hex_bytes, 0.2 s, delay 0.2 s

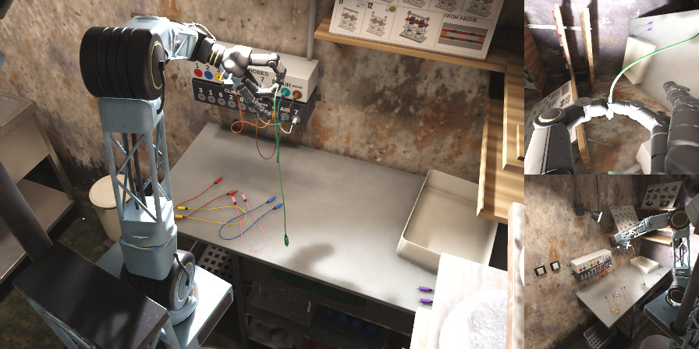R 41 675 999, 90 40 -17, -37 91 16, 5, tips 0 -17 156, 30 95 176, 0 12 159, -30 95 177. Base. Camera 1239, -1 72 70, 100 2 0

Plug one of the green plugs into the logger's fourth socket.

800800800800800800FFF800800800800800800800800800800800800800800800
